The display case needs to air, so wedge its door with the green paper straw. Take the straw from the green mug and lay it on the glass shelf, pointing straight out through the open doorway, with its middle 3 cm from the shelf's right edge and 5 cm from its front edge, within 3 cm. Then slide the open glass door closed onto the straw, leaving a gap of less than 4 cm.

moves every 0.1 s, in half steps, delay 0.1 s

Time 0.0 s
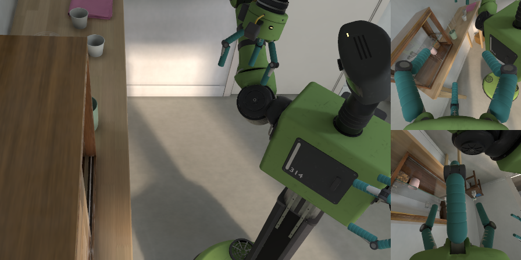C549 R550648424482593468598521505102e555640496 L591638342436535569573498569102e648685294

hold
R491504504498504501500e488508504
R475512510494510502495e467524508
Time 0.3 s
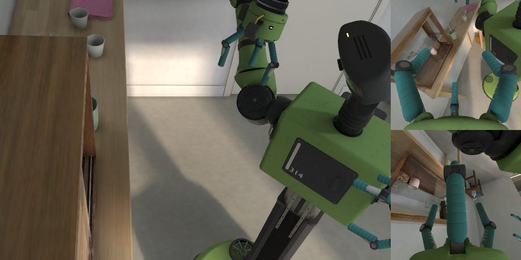C549 R550648424482593468598521505102e555640496 L591638342436535569573498569102e648685294

R452522522491520504500e454544518
R427532531485530506497
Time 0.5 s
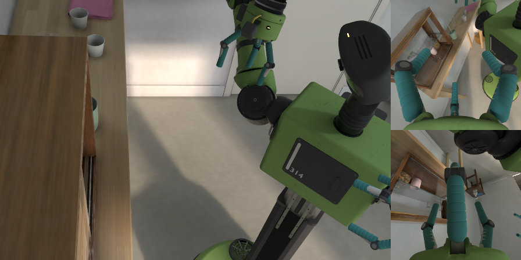C549 R548649425480592467598522502097e553641497 L592638342436535569573498569102e648685294

R409540541481538508500
R402544544480542509496e474588533
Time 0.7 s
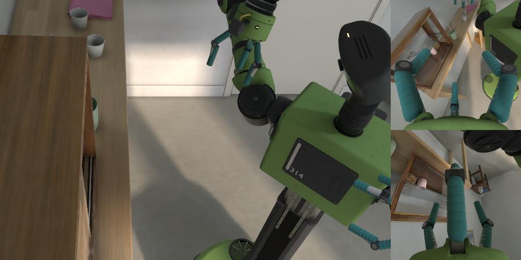C549 R541652428475590464597523491094e549646498 L592638342436535569573498569102e648685294

R400546545480542509500e508586536
R400546545480544509497e530582535
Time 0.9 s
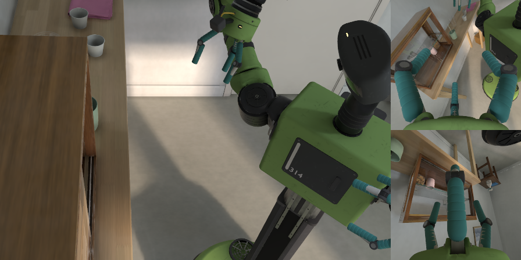C549 R533656432469587462595524478090e545654501 L591638342436535569573498569102e648685294

R400546545480544509500e526582531
R398546547480544509496e516582523
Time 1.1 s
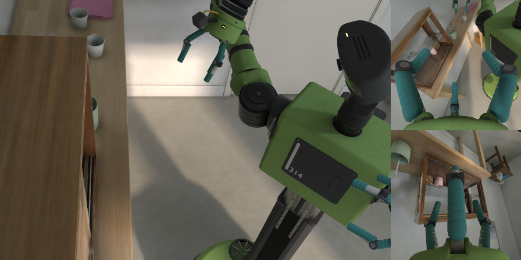C549 R524660435462584461590524465087e547661504 L591638342436535569573498569102e648685294

R397546548481544511500
R395548549481544511497
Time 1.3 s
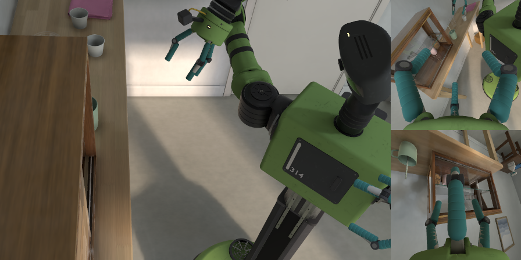C549 R516663439455581461585524453082e548668507 L592638342436535569573498569102e648685294

R397548548481544511500
R399548548480544509496
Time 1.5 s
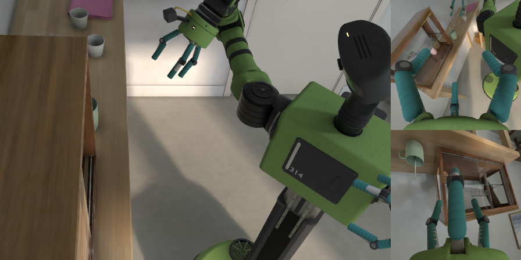C549 R506668443448577462577523441079e549675508 L591638342436535569573498569102e648685294

R401548547480546509500
R402548549480546509497e514562502
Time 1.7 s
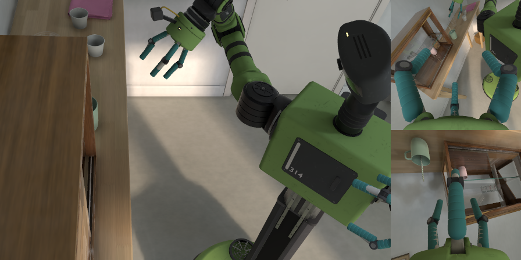C549 R498672447442573465569521430075e551681509 L591638342436535569573498569102e648685294

R403550546480546509500e504564499
R403552543480544509496e503558498
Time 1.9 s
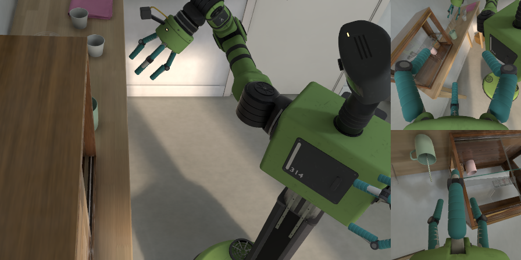C549 R490676451436570468558518421072e553685509 L592638342436535569573498569102e648685294

R404556540480544509500e510542498
R407560538480544509496e513534498
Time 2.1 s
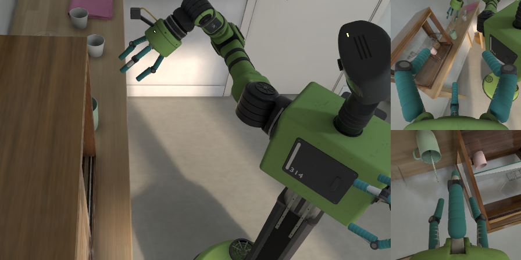C549 R481680454431566472547514413068e552690508 L591638342436535569573498569102e648685294

R412562535480544509500e508530497
R414568531480544509500
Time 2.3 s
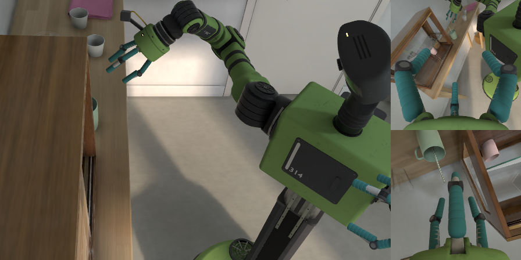C549 R473685457426563478536509407063e553693508 L591638342436535569573498569102e648685294

R421568523482538510500
R433562515487530506500
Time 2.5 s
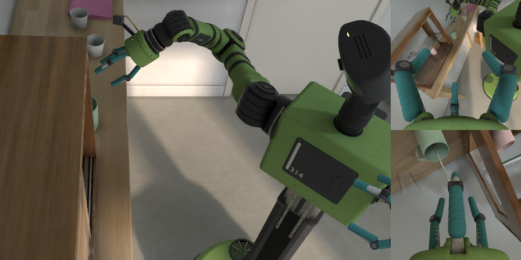C549 R466691459422560483524504403063e553696508 L592638342436535569573498569102e648685294

R452546509493518505500
R475524506497510502497
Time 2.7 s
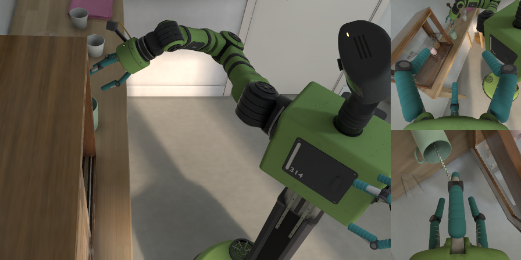C549 R460696460420558488516501401063e553697507 L591638342436535569573498569102e648685294

hold
hold
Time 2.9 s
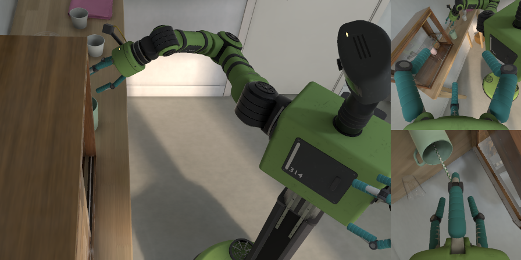C549 R458698461419558489513500401060e552698507 L591638342436535569573498569102e648685294

hold
hold
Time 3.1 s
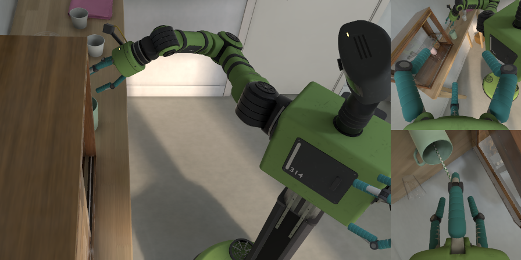C549 R458698461419557490513500401060e552698507 L592638342436535569573498569102e648685294

R500502500
hold
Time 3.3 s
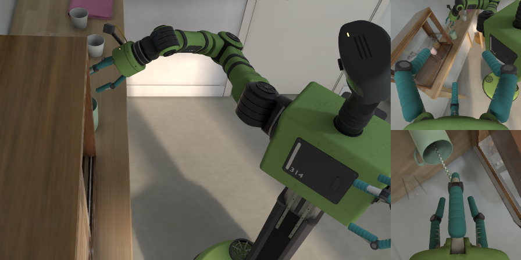C549 R458698461419557490513500401060e552698507 L592638342436535569573498569102e648685294

hold
hold
R486510498500500500497
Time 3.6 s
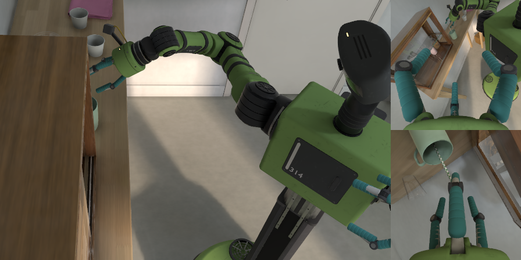C549 R458698461419557490513500401060e552698507 L591638342436535569573498569102e648685294

R472520495500500500484
R458530493
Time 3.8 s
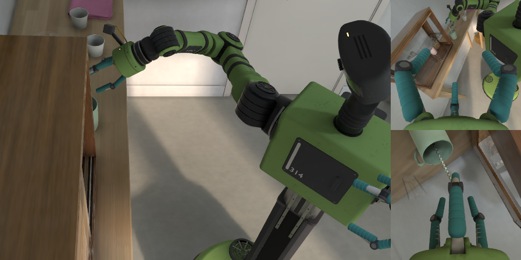C549 R458698461419557490513500401060e552698507 L592638342436535569573498569102e648685294

R453532492500500500490
R457530494
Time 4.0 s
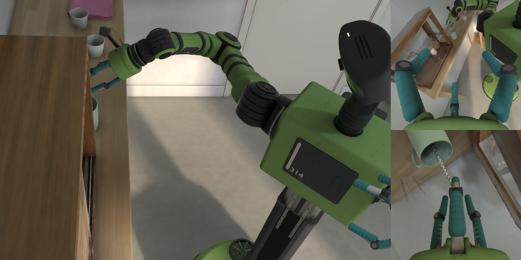C549 R455701460419557490513500401044e550698507 L592638342436535569573498569102e648685294

R465524495
R481516497
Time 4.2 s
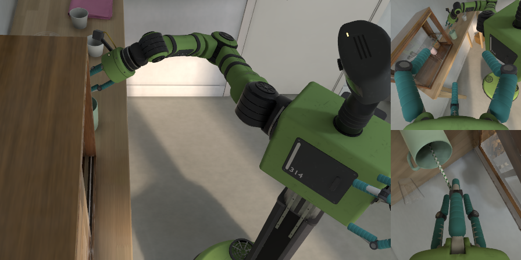C549 R450704459419557490513500401036e547697506 L591638342436535569573498569102e648685294

Re492508496
hold
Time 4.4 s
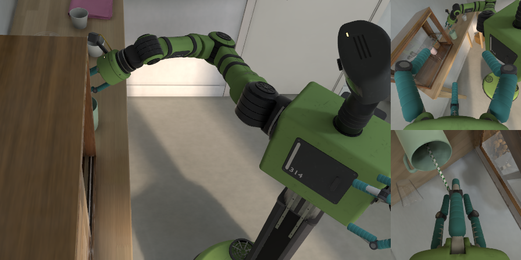C549 R448705459419557490513500401036e546697506 L591638342436535569573498569102e648685294

R500500500500500500464
hold
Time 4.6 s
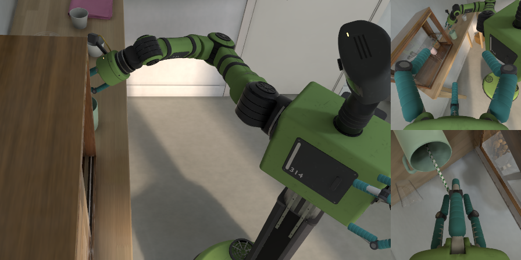C549 R448706459419557490513500401036e546698505 L592638342436535569573498569102e648685294

hold
hold
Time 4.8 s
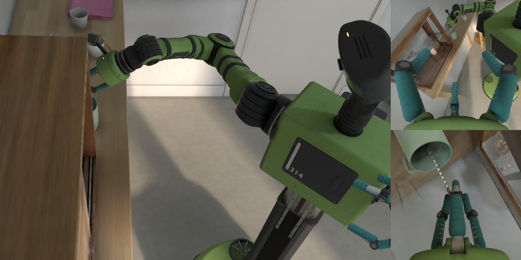C549 R448706459419557490513500401022e546698505 L591638342436535569573498569102e648685294

hold
hold
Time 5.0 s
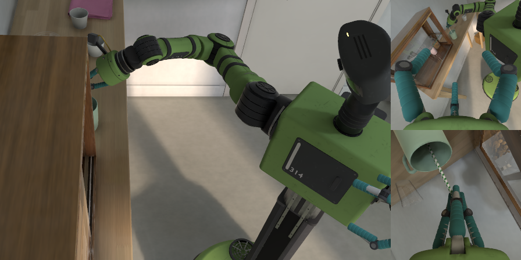C549 R448706459419557490513500401009e546698505 L591638342436535569573498569102e648685294

R500496500
R500482500
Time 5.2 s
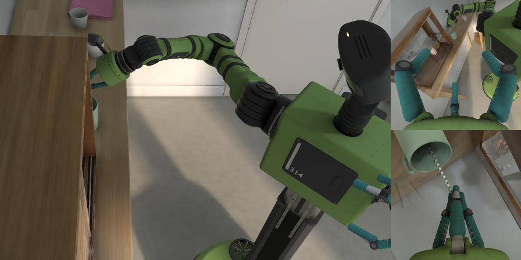C549 R448706459419557490513500401009e546698505 L591638342436535569573498569102e648685294

R500462500
R500436500
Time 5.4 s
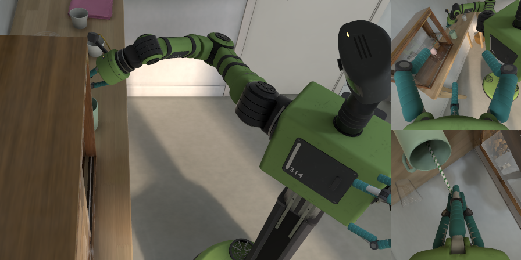C549 R448704459419557490513500401009e545698505 L591638342436535569573498569102e648685294

R500416500
R500404500e459474490
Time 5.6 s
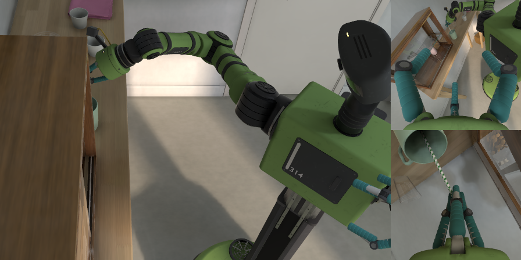C549 R448699459419557490513500401009e544696505 L591638342436535569573498569102e648685294

R500400500e455474488
R500410500e455476485
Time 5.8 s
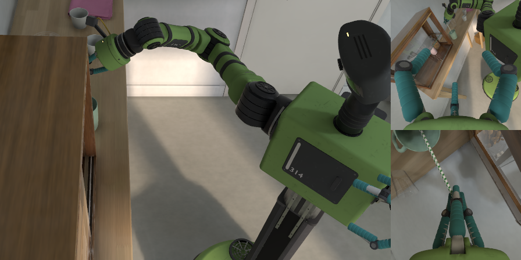C549 R448690459419558490513500401009e541694505 L592638342436535569573498569102e648685294

R499426498
R499454498
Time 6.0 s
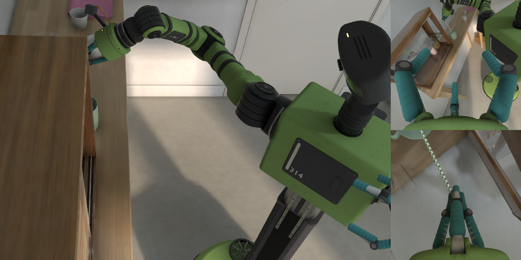C549 R448682459419558489513500401009e537692503 L591638342436535569573498569102e648685294

hold
R500494500
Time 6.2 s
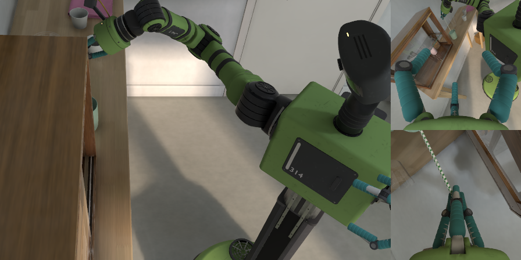C549 R448679459419558490513500401009e534690502 L591638342436535569573498569102e648685294

hold
hold
